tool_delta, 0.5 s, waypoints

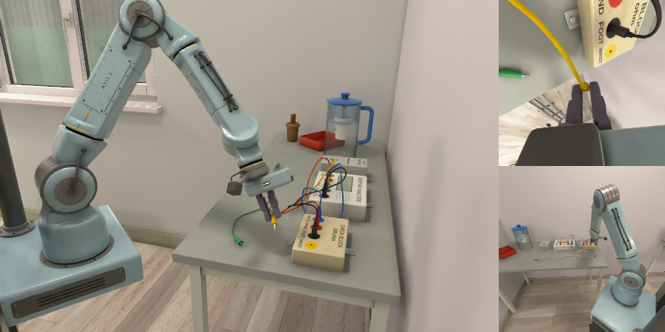R 47 391 736, 35 87 -35, 87 -44 -22, 11. Base. Camera 1268, 0 35 94, 100 0 0

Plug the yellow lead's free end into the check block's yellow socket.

R495517498501516542489 B500500500
